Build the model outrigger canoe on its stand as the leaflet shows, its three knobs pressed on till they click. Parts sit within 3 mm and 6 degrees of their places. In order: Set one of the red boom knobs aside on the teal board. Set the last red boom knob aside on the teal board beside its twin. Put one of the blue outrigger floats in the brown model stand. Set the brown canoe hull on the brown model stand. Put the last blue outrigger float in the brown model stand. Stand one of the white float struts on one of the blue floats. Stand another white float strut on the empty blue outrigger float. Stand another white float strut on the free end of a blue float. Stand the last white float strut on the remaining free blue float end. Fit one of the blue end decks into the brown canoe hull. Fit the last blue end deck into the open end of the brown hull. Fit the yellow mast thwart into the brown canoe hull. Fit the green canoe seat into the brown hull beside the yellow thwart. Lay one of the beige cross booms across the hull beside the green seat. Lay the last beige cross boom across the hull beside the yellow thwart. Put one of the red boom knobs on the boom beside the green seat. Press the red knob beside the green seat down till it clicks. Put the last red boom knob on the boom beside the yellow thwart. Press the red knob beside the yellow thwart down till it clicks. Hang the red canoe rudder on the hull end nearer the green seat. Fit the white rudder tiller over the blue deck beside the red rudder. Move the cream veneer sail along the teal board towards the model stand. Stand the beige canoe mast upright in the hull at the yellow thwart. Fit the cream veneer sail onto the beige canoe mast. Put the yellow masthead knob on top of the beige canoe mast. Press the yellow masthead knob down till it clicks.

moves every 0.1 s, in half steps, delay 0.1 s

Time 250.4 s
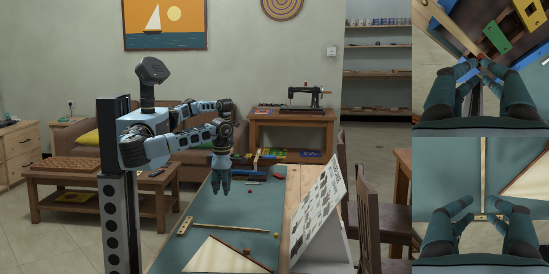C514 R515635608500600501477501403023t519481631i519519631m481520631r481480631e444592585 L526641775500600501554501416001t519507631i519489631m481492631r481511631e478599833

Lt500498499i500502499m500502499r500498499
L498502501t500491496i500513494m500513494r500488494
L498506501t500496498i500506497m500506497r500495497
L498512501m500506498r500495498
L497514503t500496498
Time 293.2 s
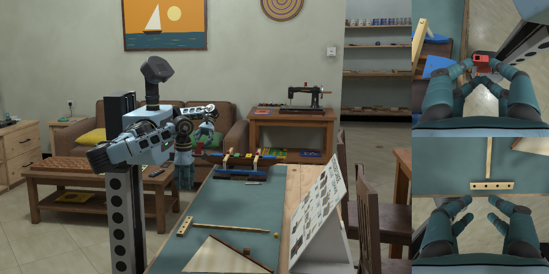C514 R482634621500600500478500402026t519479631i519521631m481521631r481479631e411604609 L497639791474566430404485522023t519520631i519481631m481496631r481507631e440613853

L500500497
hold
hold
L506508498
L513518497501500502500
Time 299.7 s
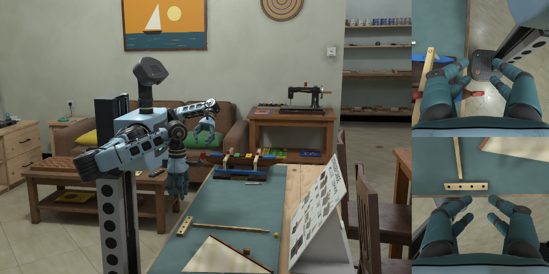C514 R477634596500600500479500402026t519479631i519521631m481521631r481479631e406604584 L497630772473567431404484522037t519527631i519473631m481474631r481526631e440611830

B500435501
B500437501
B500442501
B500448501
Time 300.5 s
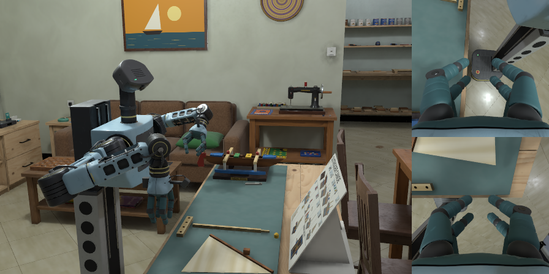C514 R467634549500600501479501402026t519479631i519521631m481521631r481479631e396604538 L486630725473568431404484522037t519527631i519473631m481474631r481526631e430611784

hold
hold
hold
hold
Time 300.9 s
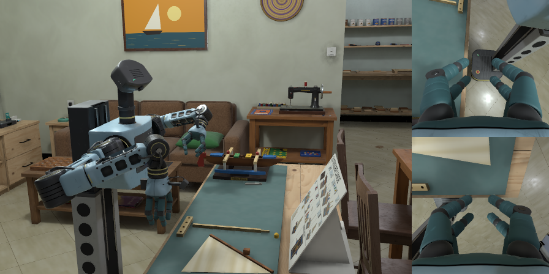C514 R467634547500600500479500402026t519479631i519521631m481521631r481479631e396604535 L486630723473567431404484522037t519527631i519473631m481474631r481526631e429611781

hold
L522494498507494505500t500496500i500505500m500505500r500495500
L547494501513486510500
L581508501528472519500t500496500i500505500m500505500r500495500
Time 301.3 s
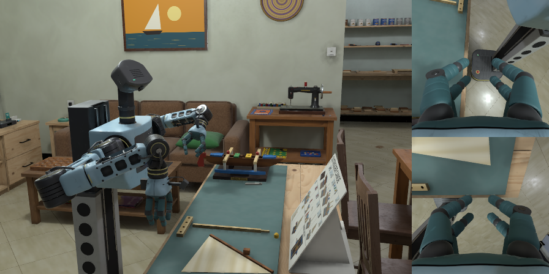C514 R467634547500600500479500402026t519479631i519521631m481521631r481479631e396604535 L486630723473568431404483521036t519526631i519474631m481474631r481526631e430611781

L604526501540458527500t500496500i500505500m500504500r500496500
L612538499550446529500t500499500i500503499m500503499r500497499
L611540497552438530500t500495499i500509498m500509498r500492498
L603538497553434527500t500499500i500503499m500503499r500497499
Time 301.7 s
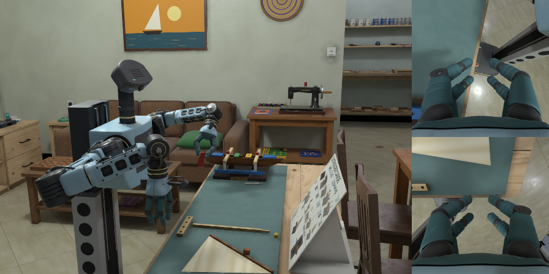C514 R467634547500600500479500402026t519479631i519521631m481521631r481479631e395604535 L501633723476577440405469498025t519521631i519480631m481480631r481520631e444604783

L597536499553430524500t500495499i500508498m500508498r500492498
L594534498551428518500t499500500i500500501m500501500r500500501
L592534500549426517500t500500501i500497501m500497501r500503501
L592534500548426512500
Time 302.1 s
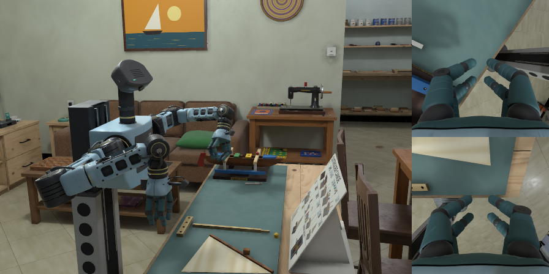C514 R467634547500600500479500402026t519479631i519521631m481521631r481479631e395604535 L518639723483589458420462454016t519518630i519486630m481486629r481514629e460600781

L594536498546424509500i500496501
L598536497545424505500e585484459
L600538499544424500500e584486455
L600538499540428496500e581484450
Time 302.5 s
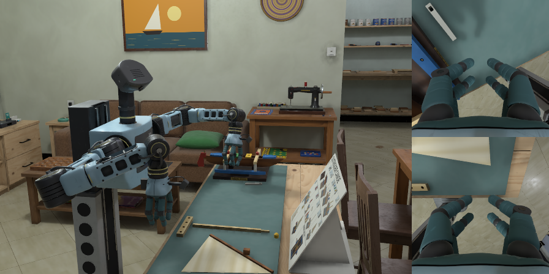C514 R467634547500600500479500402026t519479631i519521631m481521631r481479631e395604535 L534645723490597477450475417021t519519631i519481631m481482631r481518631e475598776

L597538499535434492500
L587538499528446493500
L572536500522458492500
L548534502513472494500
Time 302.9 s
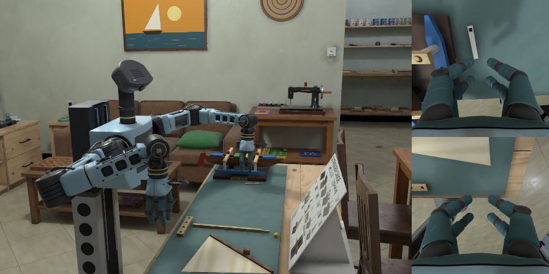C514 R467634547500600500479500402026t519479631i519521631m481521631r481479631e395604535 L550652722497600494484494401022t519519631i519481631m481482631r481519631e488596767

L525528503
L510518502
hold
hold
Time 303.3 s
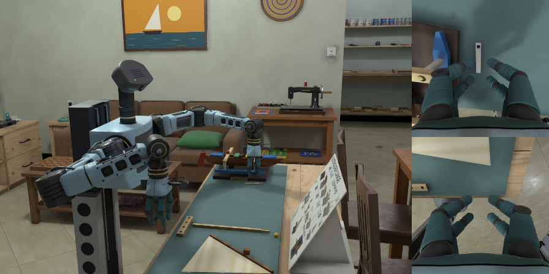C514 R467634547500600500479500402026t519479631i519521631m481521631r481479631e395605535 L557657722499600500496500400022t519519631i519481631m481482631r481519631e492597763

L498500501502500499500
hold
hold
hold
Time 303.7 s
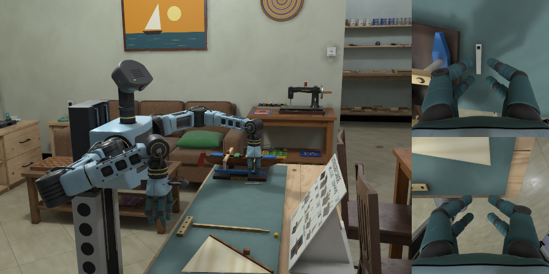C514 R467634547500600500479500402026t519479631i519521631m481521631r481479631e395604535 L557657723500600500496500400022t519519631i519481631m481482631r481519631e492597763

hold
hold
hold
L497500503
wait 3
L498520504
L498542507
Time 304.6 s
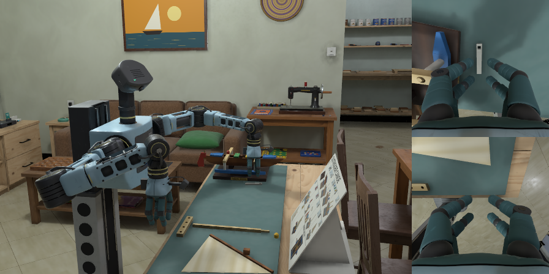C514 R467634547500600500479500402026t519479631i519521631m481521631r481479631e395604535 L557657723500600500496500400022t519519631i519481631m481482631r481519631e492597763

L499556508
L499556506
L500544503499500498500
L498530501
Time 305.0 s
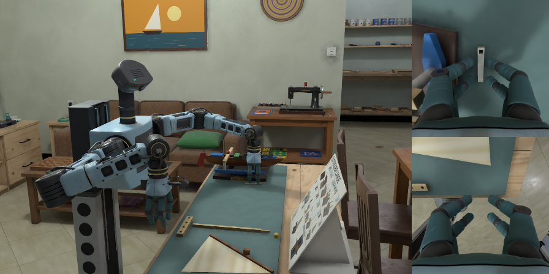C514 R467634547500600500479500402026t519479631i519521631m481521631r481479631e395604535 L557666724500600501496501400022t519519631i519481631m481482631r481519631e492599763

L498516501
hold
hold
hold
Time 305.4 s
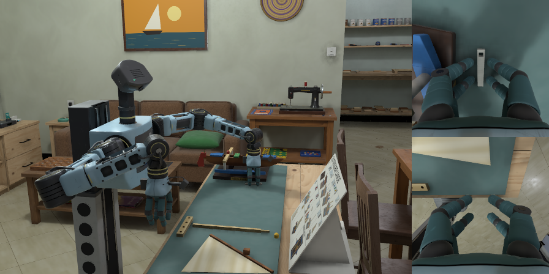C514 R467634546500600500479500402026t519479631i519521631m481521631r481479631e395604535 L557668724500600500496500400022t519519631i519481631m481482631r481519631e492600763

Lt500495500i500505500m500504501r500496501
Lm500504500
Lt500494500i500505500m500505500r500496500
Lt500494500i500505500m500506500r500495500
Lt500495500i500505500m500505500r500494500
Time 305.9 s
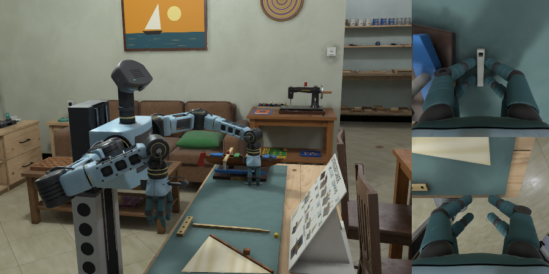C514 R467634546500600500479500402026t519479631i519521631m481521631r481479631e395604535 L557668724500600500496500400012t519514631i519485631m481485631r481516631e492600763

Lt500494500i500505500m500505500
Lt500498499i500502499m500502499r500499499
Lt500496498i500507497m500507497r500494497
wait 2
Lm500505498
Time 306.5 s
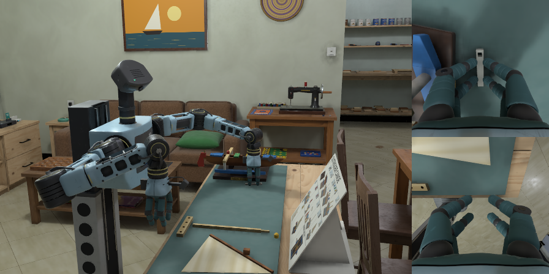C514 R467634546500600500479500402026t519479631i519521631m481521631r481479631e395604535 L557668724501600500496500400008t519511631i519487631m481488631r481512631e492600763

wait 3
L498482501
L497458503
L497428503500496500500
L494404505500488500500
L484390513500466500500
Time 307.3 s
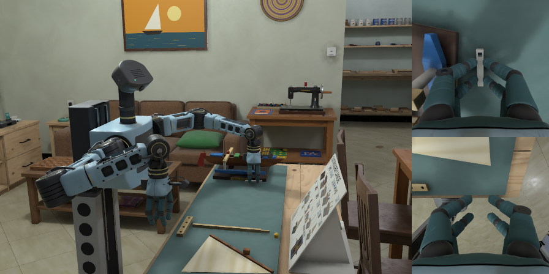C514 R467634547500600500479500402026t519479631i519521631m481521631r481479631e395604535 L557663724500600500497500400008t519511631i519487631m481488631r481512631e491599764

L478382523500440500500e481466515
L469392535501422502500e471468521
L463406543501412502500
L457426548500410503500
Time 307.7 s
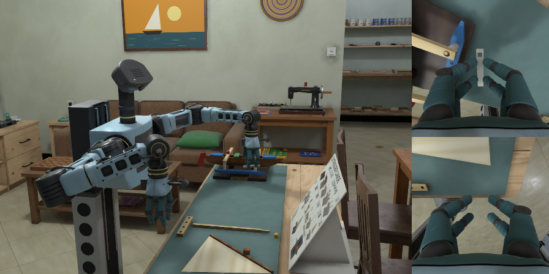C514 R467634547500600500479500402026t519479631i519521631m481521631r481479631e395604535 L554645727501600500523500403008t519511631i519487631m481488631r481512631e488594767

L453442553498408501500
L450456556500408500500
L448468560501408502500
L447478558501408502500
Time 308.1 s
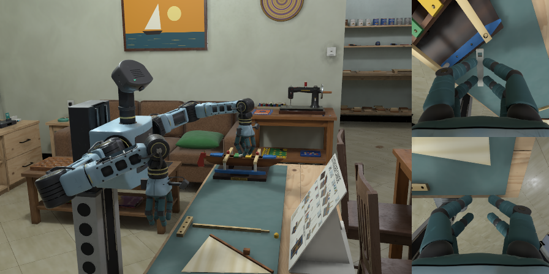C514 R467634547500600500479500402026t519479631i519521631m481521631r481479631e395604535 L547634735501600500568499427008t519511631i519487631m481488631r481512631e481593772

L447486558500408503500
L447492558500408500500
L448496560500410500500
L448498560501410502500
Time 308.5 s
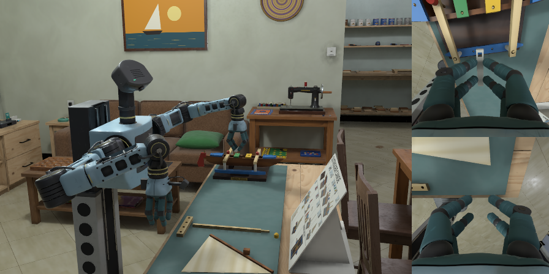C514 R467634547500600500479500402026t519479631i519521631m481521631r481479631e395604535 L539631745501600500596499470008t519511631i519487631m481488631r481512631e472596777

L448500560500410503500
L447500558500410503500
L445500560500410500500
L444500561500410500500
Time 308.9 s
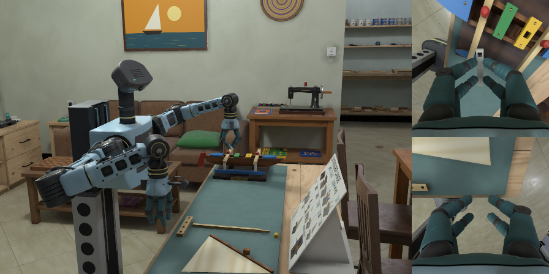C514 R467634547500600500479500402026t519479631i519521631m481521631r481479631e395604535 L531631755500600500598500521008t519511631i519487631m481488631r481512631e462599781

L442500565500410500500e442526508
L439500568501410502500e443530505
L439502570501410502500e437526505
L437502572500414503500e433514503
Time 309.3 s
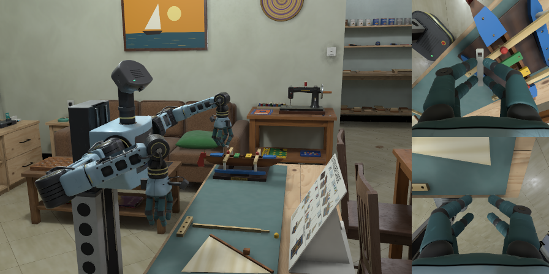C514 R467634547500600500479500402026t519479631i519521631m481521631r481479631e396605535 L522631766501600500574500567008t519511631i519487631m481488631r481512631e452603783

L434504571498420501500e429496501
L439510568501432502500e432488499
L449518557501446502500e438486496
L466524538503466500500e453486497
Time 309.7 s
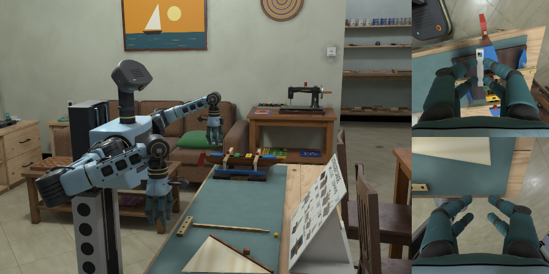C514 R467634547500600500479500402026t519479631i519521631m481521631r481479631e396604535 L512632778500600499536501593008t519511631i519487631m481488631r481512631e440604783

L481526521500482500500e469486497
L492518506
L497510500500498500500
hold
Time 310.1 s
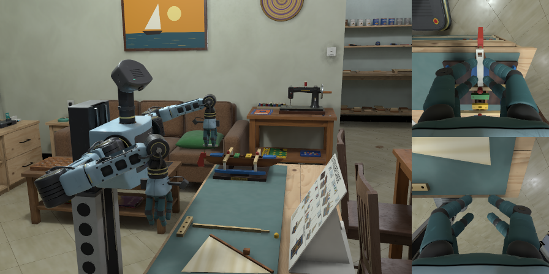C514 R467634547500600500479500402026t519479631i519521631m481521631r481479631e395604535 L508636783500600500522500598008t519511631i519487631m481488631r481512631e434602783

hold
hold
L498508501500502500500
L498518501500504500500
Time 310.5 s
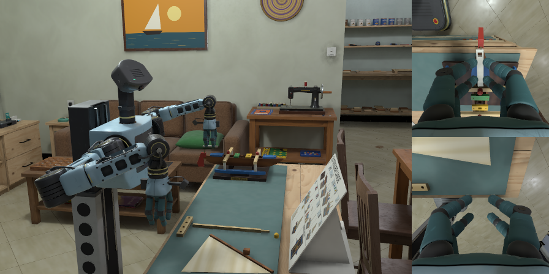C514 R467634547500600500479500402026t519479631i519521631m481521631r481479631e395604535 L508637783500600500522500598008t519511631i519487631m481488631r481512631e434602783

L498522501500506500500
L499518498
hold
hold
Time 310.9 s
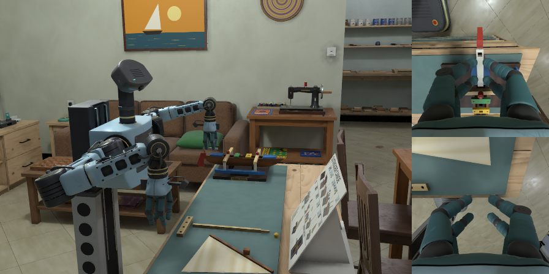C514 R467634547500600500479500402026t519479631i519521631m481521631r481479631e395604535 L508640783500600500524500597008t519511631i519487631m481488631r481512631e433602783

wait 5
L498500501
L498502501
L498506501
L498508501
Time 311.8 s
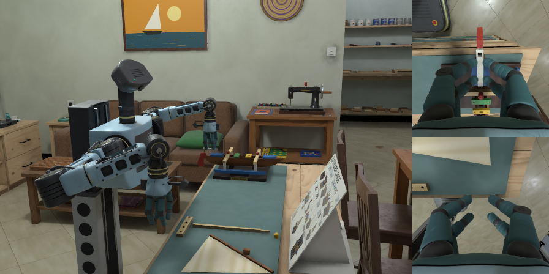C514 R467634547500600500479500402026t519479631i519521631m481521631r481479631e395604535 L508641783500600500524500597008t519511631i519487631m481488631r481512631e433602783

L499510498
L499510498
L499510498
L498510501
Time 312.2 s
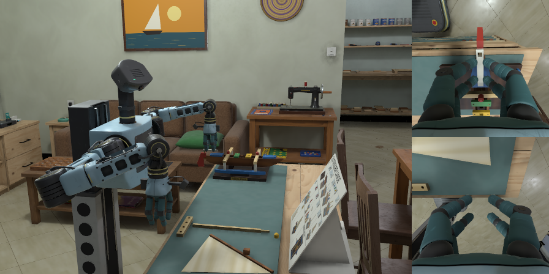C514 R467634547500600500479500402026t519479631i519521631m481521631r481479631e395604535 L508642783500600500524500597008t519511631i519487631m481488631r481512631e433602783

L498510501
L498510501
L499508498
hold
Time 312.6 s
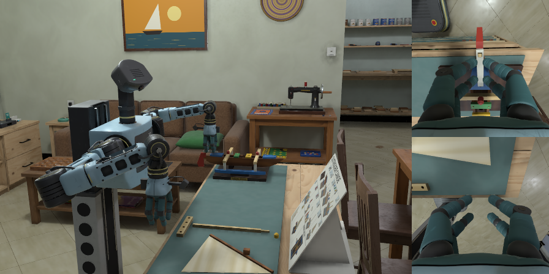C514 R467634547500600500479500402026t519479631i519521631m481521631r481479631e395604535 L508644783500600500524500597008t519511631i519487631m481488631r481512631e433602783

hold
hold
Lt500497499i500505499m500504499r500496499
Lt500499500i500502500m500501500r500499500
Lt500501500i500499500m500499500r500501500
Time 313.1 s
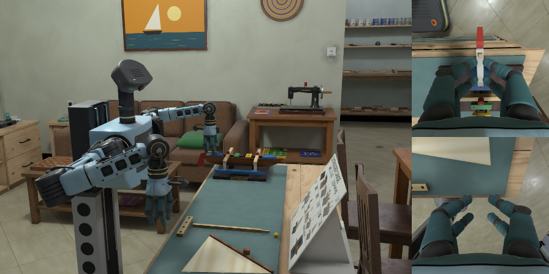C514 R467634547500600500479500402026t519479631i519521631m481521631r481479631e395604535 L508645783500600500524500597008t519511631i519487631m481488631r481512631e432602783

Lt500503500i500497500m500497500r500503500
Lt500505500i500495500m500495500r500505500
Lt500507500i500494500m500494500r500506500
L498500501t500505500i500497500m500496500r500503500
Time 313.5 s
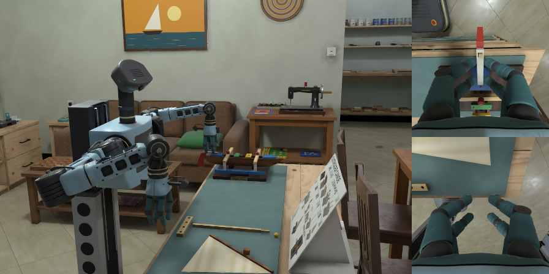C514 R467634547500600500479500402026t519479631i519521631m481521631r481479631e395604535 L508645783500600500524500597014t519514631i519485632m481485631r481515631e432602783

Lt500502500
hold
hold
R528508506 L499476498502506499500t500501500i500499500m500499500r500501500
R560518511 L499454496502516499500
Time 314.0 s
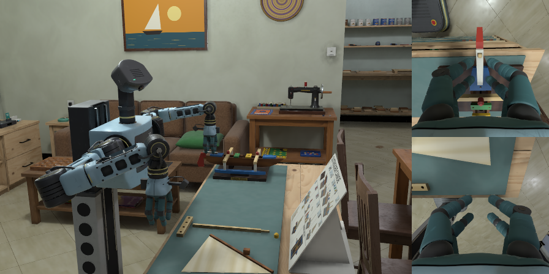C514 R467634547500600500479500402026t519479631i519521631m481521631r481479631e395604535 L508645783500600500524500597021t519519631i519481632m481482631r481518631e432602783

R600530519 L503450487500538500500e510486502
R630538524 L504462479500560500500e511490504
R648544530 L504478473500576500500
R655546532 L503490472501584502500
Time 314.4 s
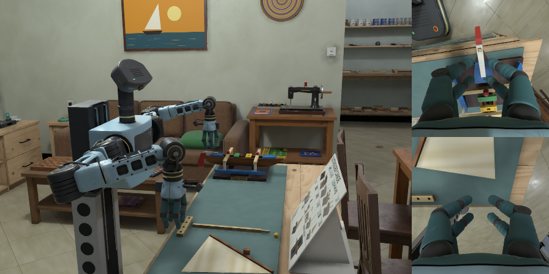C514 R480638549499600500479500402026t519479631i519521631m481521631r481479631e408599531 L508638781501600500541500591023t519520631i519481632m481481631r481519631e434600783

R656546531 L503494472500586500500
R655546532 L501496473498588501500
R643544531e634484538 L501496476498588501500
R628540528e618490544 L501496476500588500500
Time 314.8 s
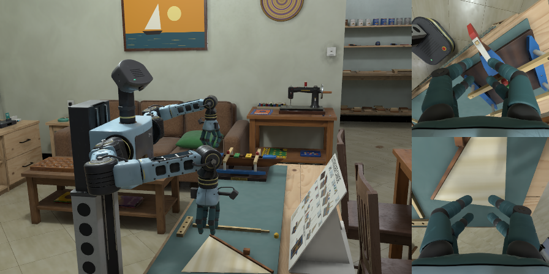C514 R506645553499600500479500402026t519479631i519521631m481521631r481479631e433595532 L509637777500600501579499562023t519520631i519481632m481481631r481519631e435600783

R604534521499502496500 L501498476500588500500
R582530516 L500496477500588500500
R550530508 L500496477500588500500
R527526504 L500496477500588500500e513504503
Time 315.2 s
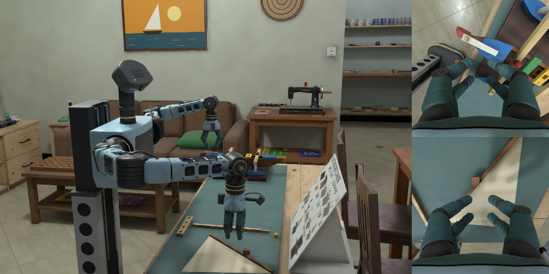C514 R525652557499600501478500402026t519479631i519521631m481521631r481479631e451594539 L509636773500600501599500516023t519520631i519481632m481481631r481519631e436600783

L501496476500586500500e511506501
R502508499 L501496476500586500500e511504501
L501496476500588500500e511500501
L502496477500588500500e513500503
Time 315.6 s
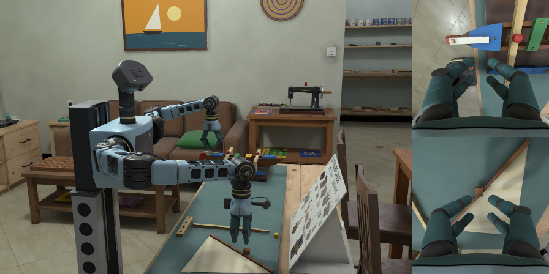C514 R528655557500600500478500402026t519479631i519521631m481521631r481479631e454595541 L510636769500600501594500467023t519520631i519481632m481481631r481519631e437600783

L501498479498588501500e511502501
L501498479498588501500e511502501
L501496476500588500500e511502501
L503496475500586500500e513500503
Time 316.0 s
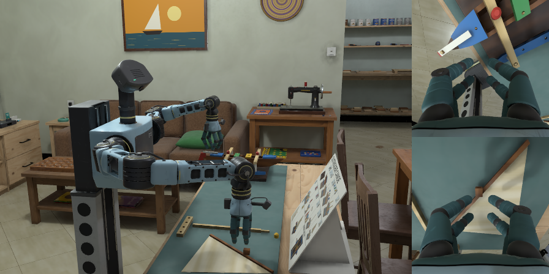C514 R528655557500600500478500402026t519479631i519521631m481521631r481479631e454595540 L510636765500600500567500426023t519520631i519481632m481481631r481519631e439600783

L501496473500586500500e513500503
L501496473500584500500e514500501
L501496473500580500500e514500501
L501496473500572500500e514500501
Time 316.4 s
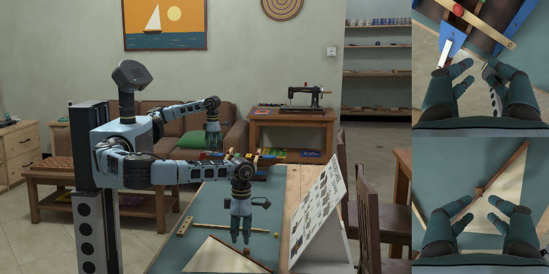C514 R528655557500600500478500402026t519479631i519521631m481521631r481479631e453595540 L511635761500600501524501403023t519520631i519481632m481481631r481519631e440600783

L503496475500560500500e516500500
L501496479498548501500
L500496484498534501500
L500498487500524500500
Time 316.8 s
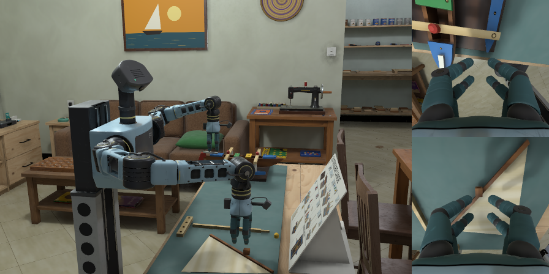C514 R528655557500600500478500402026t519479631i519521631m481521631r481479631e453595540 L511635757500600501487501401023t519520631i519481632m481481631r481519631e443600784

hold
hold
hold
hold
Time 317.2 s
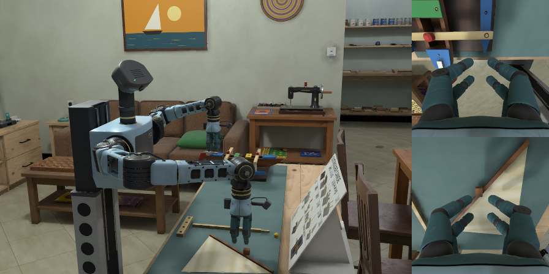C514 R528655557500600500478500402026t519479631i519521631m481521631r481479631e453595540 L512635756500600501476501403023t519520631i519481632m481481631r481519631e444600784

hold
hold
R497500497
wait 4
R497520503500498500500
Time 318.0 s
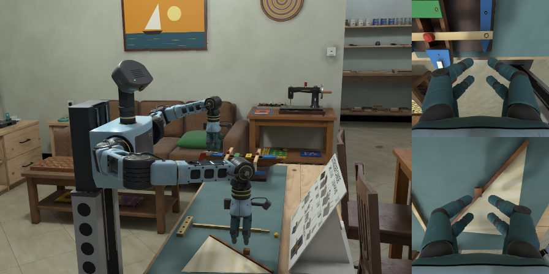C514 R528655557500600500478500402026t519479631i519521631m481521631r481479631e453595540 L512635756500600501476501403023t519520631i519481632m481481631r481519631e444600784

R494540505
R494554505
R495554504
R498540501
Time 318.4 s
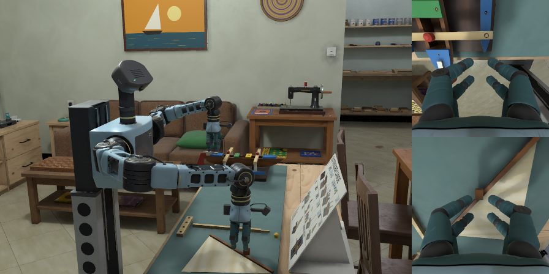C514 R528662558500600500479500402026t519479631i519521631m481521631r481479631e454597540 L512635756500600501476501403023t519520631i519481632m481481631r481519631e444600784

R498528501
R497514500
hold
hold
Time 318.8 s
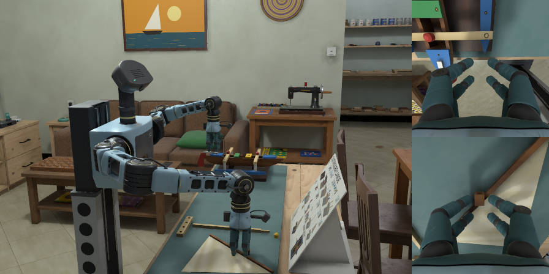C514 R528666558500600500479500402026t519479631i519521631m481521631r481479631e454599540 L512635756500600501476501403023t519520631i519481632m481481631r481519631e444600784

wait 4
Rt500505500i500495500m500495500r500505500
hold
Rt500505500i500495500m500495500r500505500
Rt500505500i500495500m500495500r500505500
